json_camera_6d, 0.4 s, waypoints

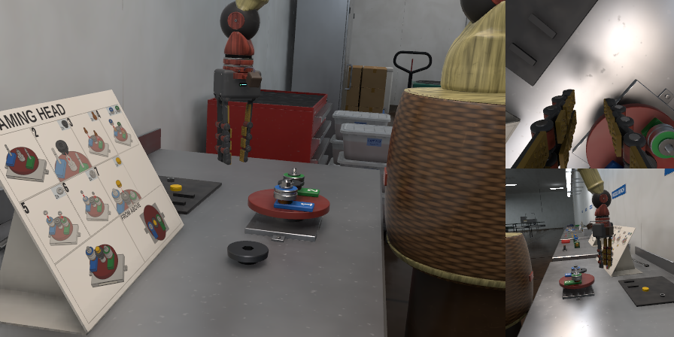R -40 -34 1183, -5 97 23, 88 -7 47, 34. Camera 373, 5 -97 -23
{"arm": {"position": [-0.040, -0.034, 1.183], "rotation": [-0.474, -0.222, 0.852, 0.879, -0.066, 0.472], "gripper": 0.034}}

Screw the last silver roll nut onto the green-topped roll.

{"arm": {"position": [-0.137, -0.031, 1.297], "rotation": [-0.778, -0.186, 0.601, 0.627, -0.152, 0.764], "gripper": 0.034}}
